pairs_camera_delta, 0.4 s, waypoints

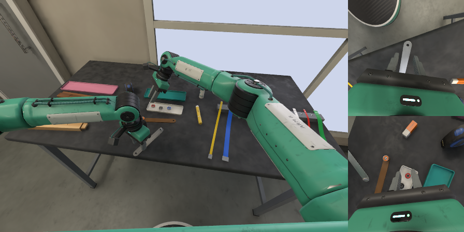R -114 -93 763, -48 72 51, -37 -69 62, 28. L -141 114 606, 0 68 74, -79 -46 41, 40. Camera 565, 0 -68 -73

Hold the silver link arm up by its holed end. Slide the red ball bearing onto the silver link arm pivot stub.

R: position x=-2 y=+11 z=+14 rotation rx=-1.5 ry=+2.0 rz=+4.8 | L: position x=+0 y=+0 z=+0
